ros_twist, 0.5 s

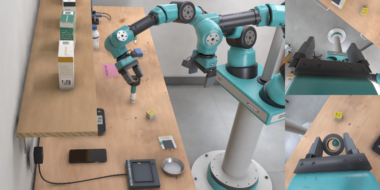R 756 -93 138, -26 69 -68, 93 36 0, 59. L 661 249 333, 0 0 -100, 0 -100 0, 94. Camera 1564 1270 1200, -43 -68 -59, -87 48 8

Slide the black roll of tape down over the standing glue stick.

right_twist: {linear: {x: 0.007, y: 0.009, z: 0.000}, angular: {x: 0.00, y: 0.00, z: -0.04}}
right_gripper: {position: 0.049}
left_twist: {linear: {x: 0.000, y: 0.000, z: 0.000}, angular: {x: 0.00, y: 0.00, z: 0.00}}
left_gripper: {position: 0.094}
